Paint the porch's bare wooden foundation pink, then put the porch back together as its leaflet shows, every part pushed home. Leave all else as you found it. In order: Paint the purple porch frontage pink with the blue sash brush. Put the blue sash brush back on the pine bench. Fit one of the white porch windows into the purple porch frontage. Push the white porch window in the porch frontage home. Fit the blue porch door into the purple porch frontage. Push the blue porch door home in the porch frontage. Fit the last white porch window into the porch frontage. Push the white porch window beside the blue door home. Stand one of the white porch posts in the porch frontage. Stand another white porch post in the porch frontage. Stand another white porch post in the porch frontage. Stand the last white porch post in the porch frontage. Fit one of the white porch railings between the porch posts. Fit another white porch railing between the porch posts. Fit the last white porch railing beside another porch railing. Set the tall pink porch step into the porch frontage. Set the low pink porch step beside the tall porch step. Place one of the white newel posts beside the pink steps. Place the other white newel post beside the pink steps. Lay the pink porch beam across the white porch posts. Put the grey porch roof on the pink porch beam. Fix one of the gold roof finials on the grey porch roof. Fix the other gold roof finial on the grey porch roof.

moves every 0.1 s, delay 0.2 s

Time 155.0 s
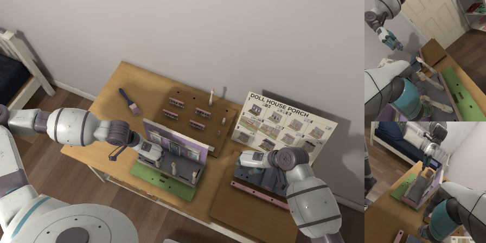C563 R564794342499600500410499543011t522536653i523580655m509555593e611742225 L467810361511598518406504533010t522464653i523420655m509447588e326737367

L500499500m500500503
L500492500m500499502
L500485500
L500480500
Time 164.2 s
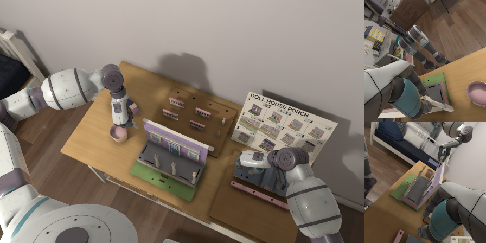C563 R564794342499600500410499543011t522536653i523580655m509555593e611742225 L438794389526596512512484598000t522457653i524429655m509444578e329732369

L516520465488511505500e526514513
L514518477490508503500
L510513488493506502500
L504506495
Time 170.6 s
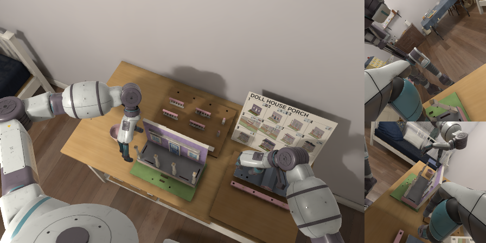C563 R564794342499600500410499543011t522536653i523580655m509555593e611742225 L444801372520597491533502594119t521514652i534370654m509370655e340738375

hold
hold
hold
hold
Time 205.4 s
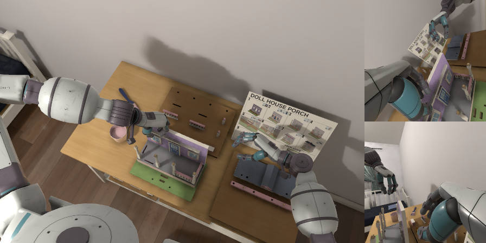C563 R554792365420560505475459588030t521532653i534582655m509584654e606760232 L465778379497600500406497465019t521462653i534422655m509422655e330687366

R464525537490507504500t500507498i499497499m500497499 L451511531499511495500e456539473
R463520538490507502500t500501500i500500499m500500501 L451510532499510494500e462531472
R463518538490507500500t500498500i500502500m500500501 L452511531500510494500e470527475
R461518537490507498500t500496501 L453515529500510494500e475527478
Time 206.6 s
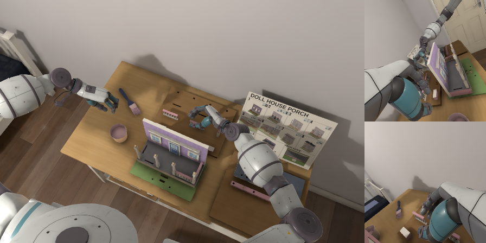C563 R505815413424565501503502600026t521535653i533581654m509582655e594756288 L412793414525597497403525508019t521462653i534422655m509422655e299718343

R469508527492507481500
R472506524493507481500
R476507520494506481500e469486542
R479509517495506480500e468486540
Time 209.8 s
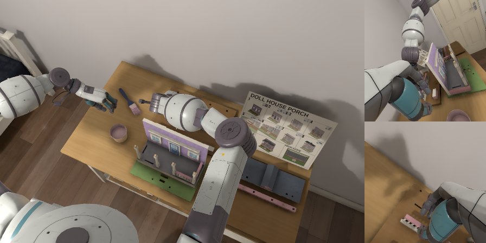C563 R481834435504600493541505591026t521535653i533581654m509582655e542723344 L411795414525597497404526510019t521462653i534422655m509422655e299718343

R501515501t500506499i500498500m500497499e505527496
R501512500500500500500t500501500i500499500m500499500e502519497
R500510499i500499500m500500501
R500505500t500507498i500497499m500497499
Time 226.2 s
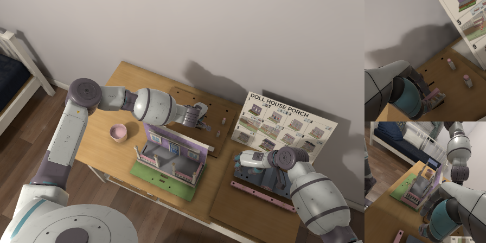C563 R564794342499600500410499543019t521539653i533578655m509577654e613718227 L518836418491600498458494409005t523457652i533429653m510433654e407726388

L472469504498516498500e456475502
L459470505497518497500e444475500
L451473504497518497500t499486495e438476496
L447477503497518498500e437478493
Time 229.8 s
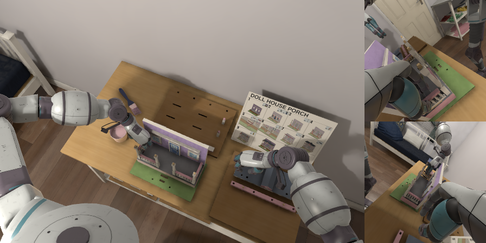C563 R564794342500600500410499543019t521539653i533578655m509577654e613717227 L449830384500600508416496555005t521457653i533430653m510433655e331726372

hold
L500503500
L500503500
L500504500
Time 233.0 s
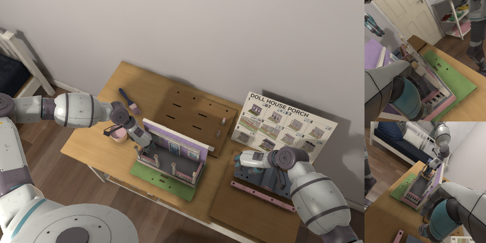C563 R564794342499600500410499543019t521539653i533578655m509577654e613717227 L450832384501600508416497554018t521462653i534423654m509423655e332726372

L500491500
hold
L500500500
hold
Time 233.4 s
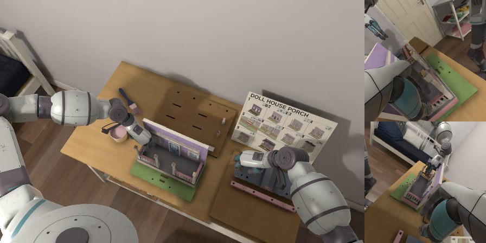C563 R564794342499600500410499543019t521539653i533578655m509577654e613717227 L450827383501600508416497554018t521462653i534423654m509423655e331725371

hold
Lt500506502i500492502m500504497
Lt500521504i498475504m498517482
Lt500534502i494463502m498522461
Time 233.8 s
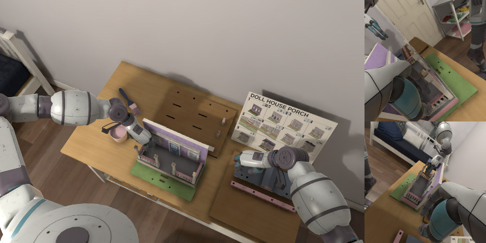C563 R564794342499600500410499543019t521539653i533578655m509577654e613717227 L450827383501600508416497554019t521462653i534422655m509423655e331725371

Lt501542497i491462497m500514452
Lt501532495i493474494m501506464
Li494487495
Lm501501493
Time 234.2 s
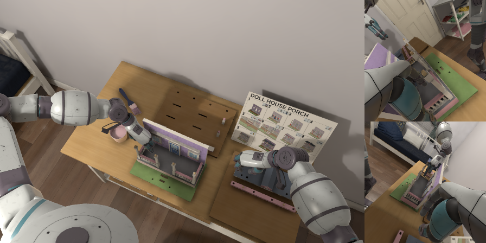C563 R564794342499600500410499543019t521539653i533578655m509577654e613717227 L450827383501600508416497554076t522507653i525376655m508445602e331725371

Lm501499495
hold
hold
hold
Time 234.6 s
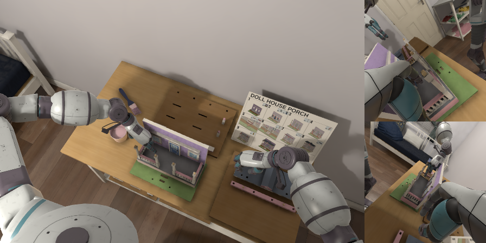C563 R564794342499600500410499543019t521539653i533578655m509577654e613717227 L450827383501600508416497554083t522514652i522376654m509446594e331725371

hold
hold
hold
hold
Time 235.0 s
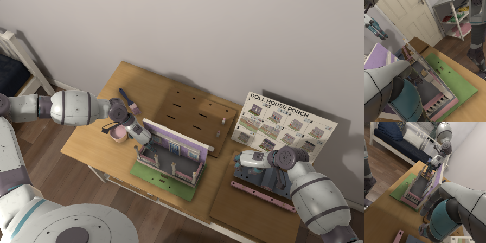C563 R564794342499600500410499543019t521539653i533578655m509577654e613717227 L450827383501600508416497554083t522514652i522376654m509445593e331725371

hold
L496491502500500499500t499492502i499503500
L490483505501500498500t499488502i499506500
L478478513502500497500t500486501i500508499e476491484
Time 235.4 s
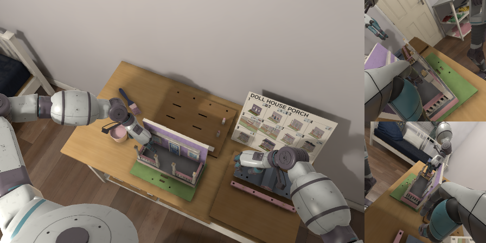C563 R564794342499600500410499543019t521539653i533578655m509577654e613717227 L450826383501600507416497554082t522514652i522376655m509445593e330725371

L466480521502500496500t500488500i500505498e471493479
L461485532502500496500t500490500e471498478
L463493539502499497500t500496500i500504499e479503483
L473502546503498497500t500496500i500505500e491506493
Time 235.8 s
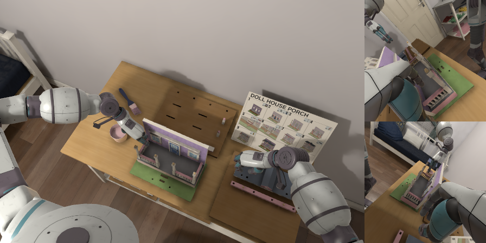C563 R564794342499600500410499543019t521539653i533578655m509577654e613717227 L438817393507599511416500554058t521495653i522388654m509445593e318722362

L485508550504498497500t500497500i500506500e503508502
L502516547504498497500t500496500e515511512
L518518542505497497500t500498500i500504500e524511518
L533525529505496498500t500492500i500509500m500500497e530514521
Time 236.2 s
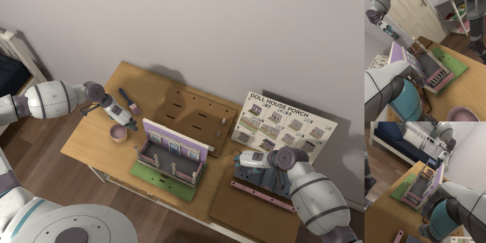C563 R564794342500600500410500543019t521539653i533578655m509577654e613717227 L430819411512598515415502552051t521492653i522394654m509445593e318726362

L544524518505496498500t500499500i500499500m499500500e532513521
L550524505505496498500i500497500e533511520
L552525495505496498500e531509518
L550522488506495497500e529505516
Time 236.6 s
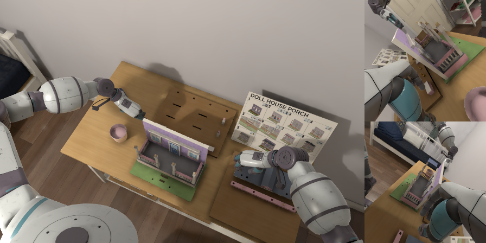C563 R564794342500600500410500543019t521539653i533578655m509577654e613717227 L448830422514597521412503547047t521488653i522396654m508445592e332731371

L544522483506495498500e527501514
L532518484505496498500e521497510
L520513488504496498500e515495507
L509508492
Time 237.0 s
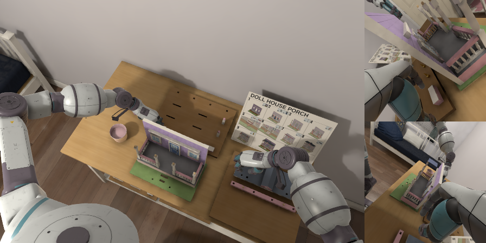C563 R564794342500600500410500543019t521539653i533578655m509577654e613717227 L465838418515595528409501542048t522489653i522395654m508445593e344732378

hold
L500500500501500499500
L500500500
hold
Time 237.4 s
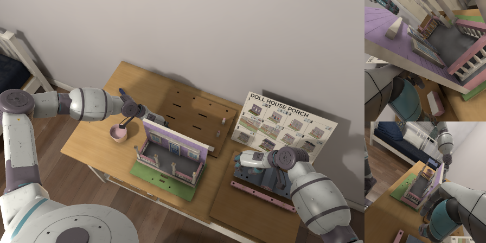C563 R564794342500600500410499543019t521539653i533578655m509577654e613717227 L468841415515594532408502539048t522489653i522395654m508445593e346731378

L500500500
L500505500
L500511500t500498500i500502500
L500515500
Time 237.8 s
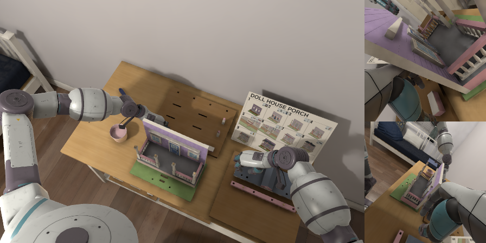C563 R564794342499600500410499543019t521539653i533578655m509577654e613717227 L468842415515594532408502539048t522489653i522395654m508445593e345732378

L499515500t500493500i500507500m501500498
L500513500t500498500i500502500m501500500
L500510499t500495500i500505500m500500499
L500505500t500501500i500498500m500500501
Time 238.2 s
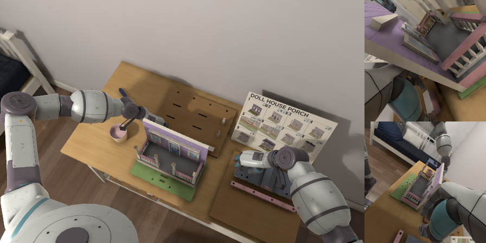C563 R564794342499600500410499543019t521539653i533578655m509577654e613717227 L468847415515594532408502539042t522485653i522400654m509445592e346737378

hold
hold
Lt500499500i500502500
Lt500495500i500505500
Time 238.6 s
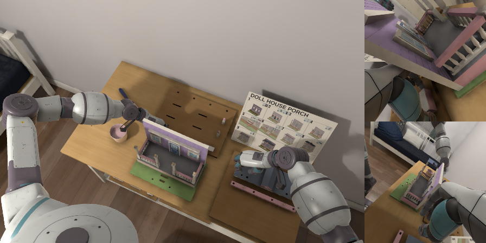C563 R564794342499600500410499543019t521539653i533578655m509577654e613717227 L468849415515594532408502539042t521485653i522399654m509445593e347738378

Li500505500
Lt500496500i500505500
Lt500496500i500505500
Lt500501500i499500500
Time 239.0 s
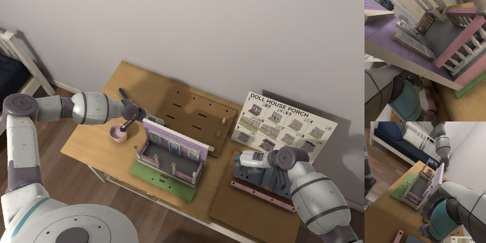C563 R564794342499600500410499543019t521539653i533578655m509577654e613717227 L468849415515594532408502539036t522481653i522404654m509445593e347738378

Lt500494499i500505499m500500499
Lt501488498i502511499m500501496
L500499500t501483498i502516498
L500495500t501485498m500500496e502491503
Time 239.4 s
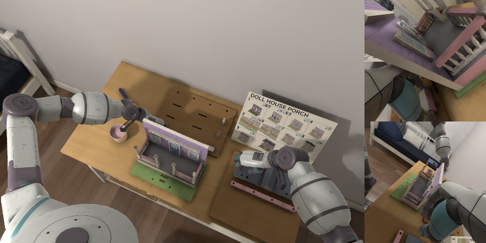C563 R564794342499600500410499543019t521539653i533578655m509577654e613717227 L468849415515594532408502539034t521480653i521405654m509445592e347738378

L500491500t501483497i502517497m500500496e501488503
L500487500m500500496e499489501
L500486500500500501500m500500496e498491500
L500490500m500500496
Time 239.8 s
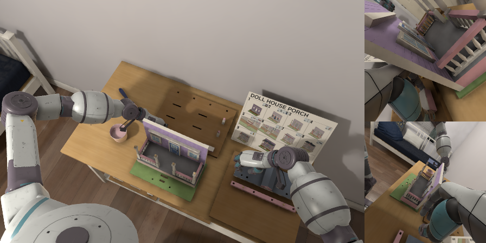C563 R564794342499600500410499543019t521539653i533578655m509577654e613717227 L468846415515594532408502539032t522478653i521406654m509446586e347734379

hold
Lm500500496
hold
L500499501
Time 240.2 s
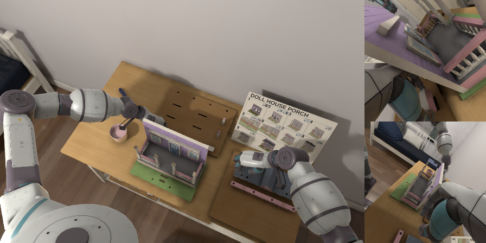C563 R564794342499600500410499543019t521539653i533578655m509577654e613717227 L468843415515594532408501539032t521479653i522406654m509446582e346733379

L496494502498500502500m500498499
L490487504495500504500
L479479508493500505500
L468474510492501506500e482487493
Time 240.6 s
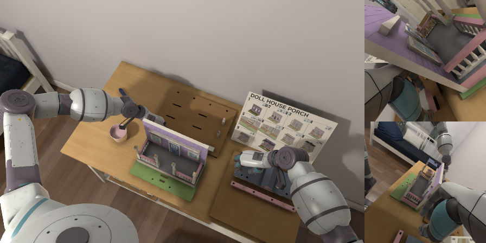C563 R564794342499600500410499543019t521539653i533578655m509577654e613717227 L467842416513594530408500539033t521479653i522406654m509445579e345731378

L460470509492501506500e478484490
L457469508493500505500e475484488
L455469505494500504500e473484486
L454472501494501505500e473486485
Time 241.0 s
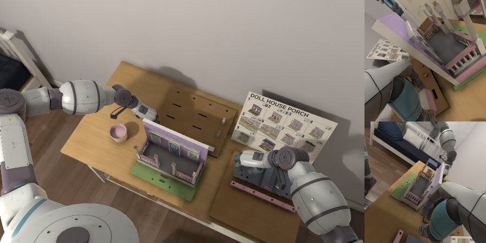C563 R564794342499600500410499543019t521539653i533578655m509577654e613717227 L452830419506598520408497540033t521479653i522406654m509444579e336725374

L455470498494501504500e472485483
L456470493494500504500e472485481
L457470487495500504500e470486477
L459470481496501503500e468488474
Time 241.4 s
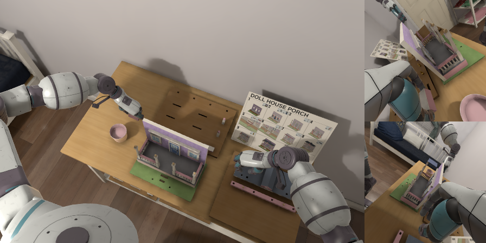C563 R564794342499600500410499543019t521539653i533578655m509577654e613717227 L433818419501599512409496541033t521478653i522406654m509444579e323719366

L464472473497501502500e468490472
L470477464497500502500e467493469
L481479456499500501500e469495468
L492487449e472499470
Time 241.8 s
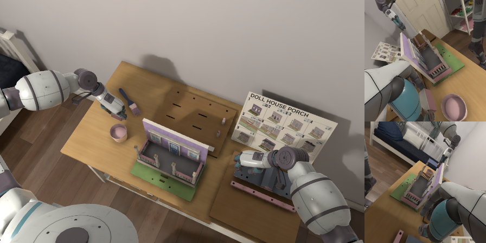C563 R564795342499600500410499543019t521539653i533578655m509577654e613717227 L416806410498600509409494542033t521479653i522406654m509444579e308715354

L505495448501500499500e479503476
L516502449502500498500e486504483
L524508452502501497500e493503492
L529514455502501496500e499503500
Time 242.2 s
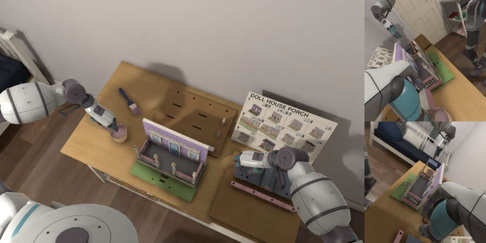C563 R564794342499600500410499543019t521539653i533578655m509577654e613717227 L414801389498599510409494541033t521479653i522406654m509444579e299716343

L532518459503500496500e506504508
L535519463504500496500
L537522466504500496500
L539525469504500496500
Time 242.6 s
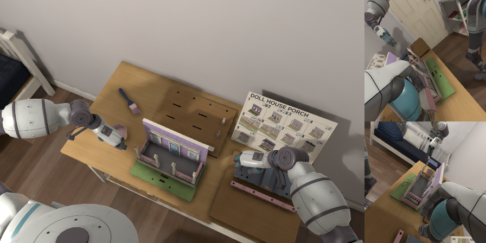C563 R564794342499600500410499543019t521539653i533578655m509577654e613717227 L426807370502599515409496541033t521479653i522406654m509444579e302717347

L539527471504501496500
L540529474504501495500e532516530
L541530477504500495500
L541531480504500495500
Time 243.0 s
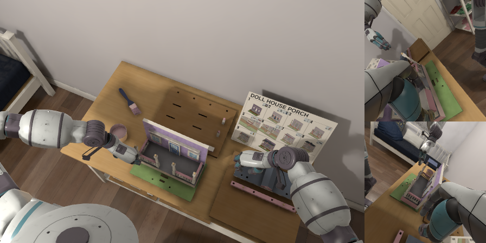C563 R564794342500600500410500543019t521539653i533578655m509577654e613717227 L443818358507598521409497542033t521479653i522406654m509444579e314722359

L540534483504500495500
L539535486505500495500
L537536490505500496500
L532535493505500496500
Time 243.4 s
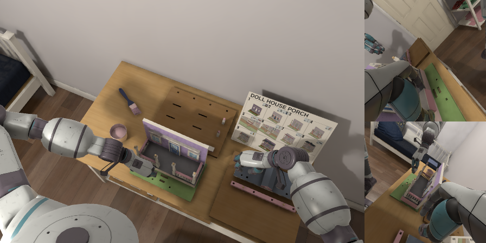C563 R564794342500600500410500543019t521539653i533578655m509577654e613717227 L460831350512596526409500541033t521479653i522406654m509444579e329739368

L523528497504500496500
L513520500503500497500
L506511501
L501505501
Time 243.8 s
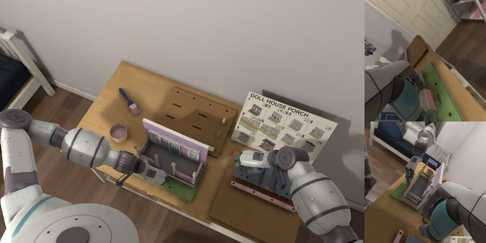C563 R564794342500600500410499543019t521539653i533578655m509577654e613717227 L473844347516594531409502541033t521479653i522406654m509444579e337755369

hold
hold
L502502504500501499500
L503503507
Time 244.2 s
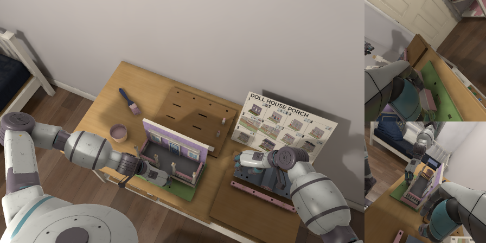C563 R564794342499600500410499543019t521539653i533578655m509577654e613717227 L473846348517593532409503541033t521479653i522406654m509444579e337756368

L502504505
L501504502
L500504500
L500503499
